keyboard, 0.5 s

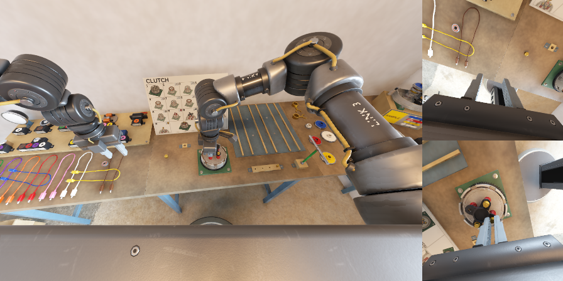R -4 528 314, 0 100 0, -2 0 -100, 9. L -345 445 262, 0 100 0, 98 0 22, 43. Base. Head 0 54. Camera 639, 0 81 58, 100 0 0

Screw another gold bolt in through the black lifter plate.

R> e46 x9
